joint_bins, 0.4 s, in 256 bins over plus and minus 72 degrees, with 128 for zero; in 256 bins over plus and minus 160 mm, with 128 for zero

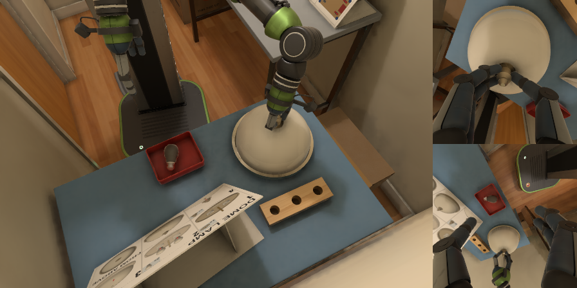R joints -47 4 110 -32 -89 -130, 419 52 330, 0 0 -100, -99 17 0, 100, tips 0 -59 146, 12 58 147, -12 58 147. L joints 27 12 70 35 -72 101, 518 386 146, -6 6 -100, 72 -69 -8, 14, tips 0 17 144, 12 -14 146, -12 -15 146. Torso joints 842. Base. Camera 933 169 868, -46 5 -89, 20 98 -5

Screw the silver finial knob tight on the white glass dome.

128 128 128 128 128 128 202 128 128 128 128 128 128 128 128 128 125 142 108 109 90 57 0 128 127 127 128 130 127 128 130 127 128 128 128 128
